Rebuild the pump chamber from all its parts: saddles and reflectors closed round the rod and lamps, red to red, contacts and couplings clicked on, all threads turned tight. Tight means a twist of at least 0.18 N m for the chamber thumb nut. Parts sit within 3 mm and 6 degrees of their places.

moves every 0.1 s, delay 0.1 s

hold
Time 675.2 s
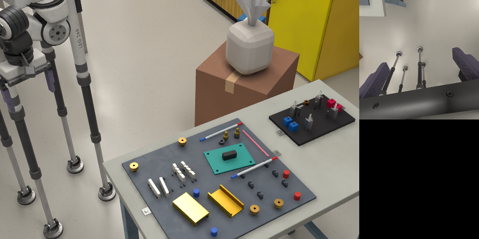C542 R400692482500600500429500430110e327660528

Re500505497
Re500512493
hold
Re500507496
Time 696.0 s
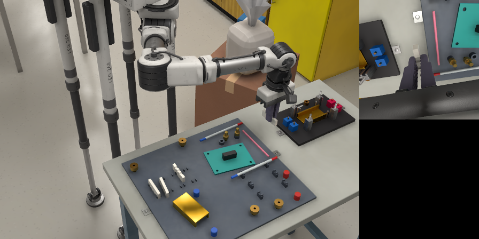C542 R575737516499600500416499446007e491677494

R549496528500501499500e552498510
R549496529500501500500e552499513
R548497528500501500500e552500517
R548496528500501499500e550499520
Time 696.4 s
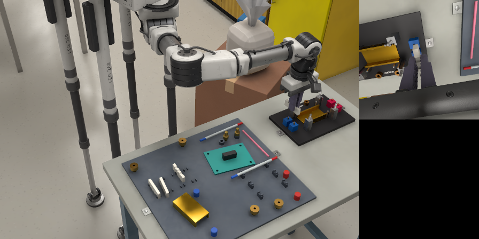C542 R595735528499600500415499447007e513676499

R548496528500501499500e548499523
R548496528
R547498528500501500500
R540507523
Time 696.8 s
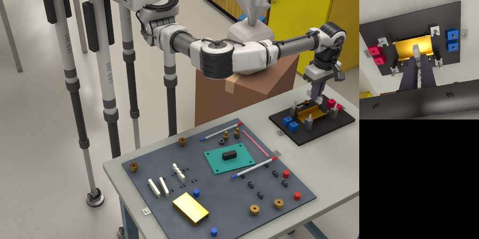C542 R614733539499600501414500448007e533677510

R530516518500501499500
R516523509e516511510
R506524503e506508503
R501516500e502505500
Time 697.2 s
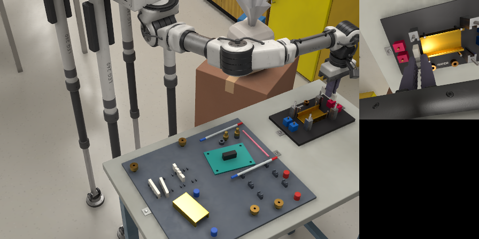C542 R625740546499600501414500449007e541681515

hold
hold
hold
R499501499
R499504500
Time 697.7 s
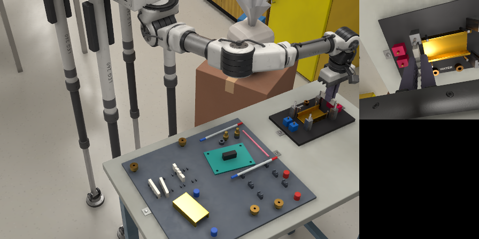C542 R625743546500600501414500449007e540682515

R500506500500501500500
R500506500
R500505500
R500505500
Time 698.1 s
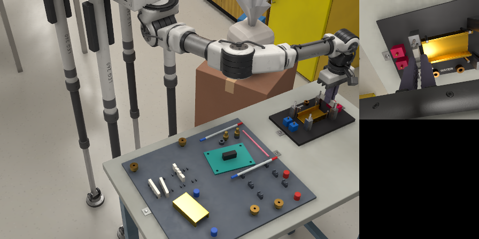C542 R625745546500600501413500450007e540683515

R500506500
R500506500
R500506500
R500506500
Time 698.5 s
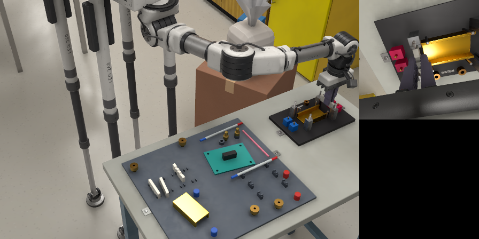C542 R625747546500600501413500450007e541684514

R500506500
R500506500
R500506500
R500506500
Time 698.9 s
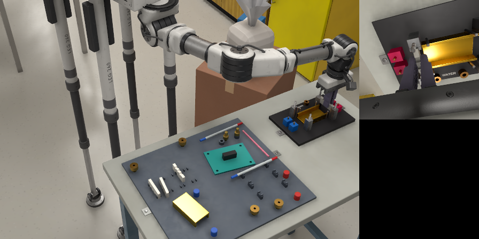C542 R625750546500600501413500450007e541686514

R500506500
R500506500
R500506500
R500506500
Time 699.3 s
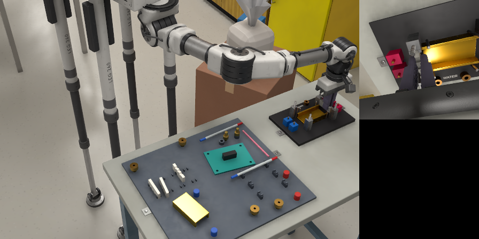C542 R625752546500600501413500450007e541687514

R500506500
R500506500
R500506500
R500505500
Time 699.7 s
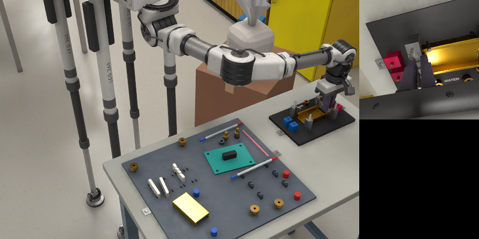C542 R625755546500600501413500450007e541689514

R500504500
hold
hold
R500501500500500500510
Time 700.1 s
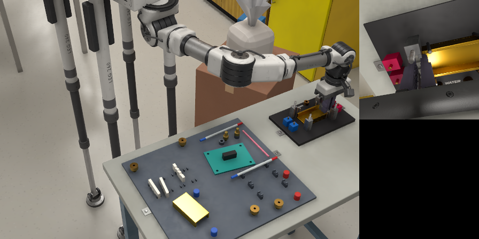C542 R625756546500600501413500450007e541689514

R500501500500500500507
hold
hold
R500493500e501493501
R500479500e500487501
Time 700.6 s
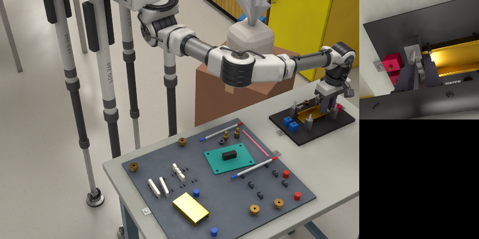C542 R625756546500600501413500450014e541689514

R499463499e499480501
R497452498e497474501
R487455493500500500508e488476494
R471471484e473483482
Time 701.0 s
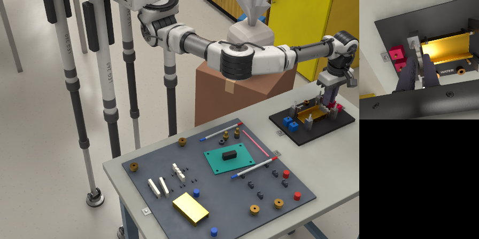C542 R624741545500600501413500450014e538679514

R456489475e459491472
R450499471e452496470
R449504472e451499473
R450505472e449500476
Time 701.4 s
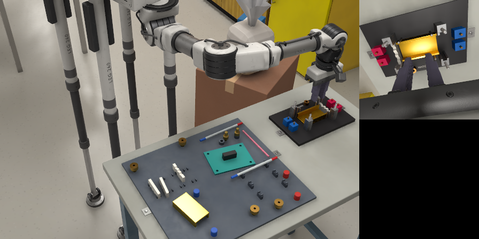C542 R607736535500600501413501450022e520677502

R449505471e449500480
R449505471e447501483
R449505472e447501487
R449505472e444501490
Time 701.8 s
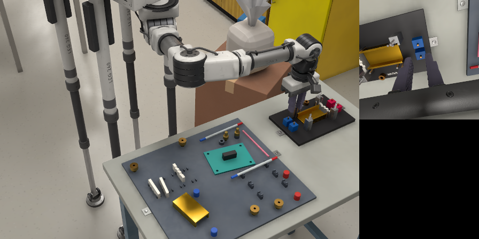C542 R586738524500600501413501450022e498677495

R449505472e445502494
R449505472e444504497
R450505471500501501500e445505500
R450505471e445503504
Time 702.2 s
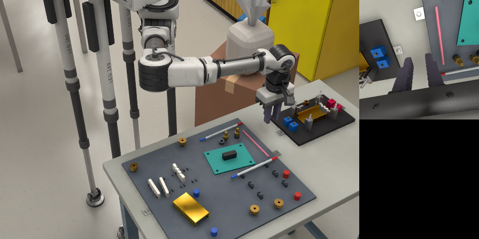C542 R565740512501600501413501450022e474678493

R450505472e446502508
R449504472e446505511
R449504472e448505514
R449505471e450505517
